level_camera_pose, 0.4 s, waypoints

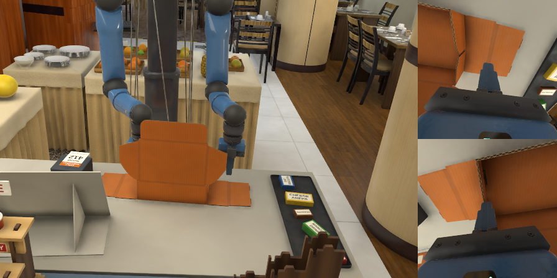R -204 787 1315, 0 100 -6, 100 0 -4, 0. L 124 759 1300, -1 100 -1, 100 1 -4, 0. Base. Camera 1643, 3 44 90, 100 -6 0
R449697579500600494600500496000 L531690575499600499600501496000 B500500500

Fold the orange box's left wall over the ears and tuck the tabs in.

R449699579500600495600500496000 L551701575500600500600500496000
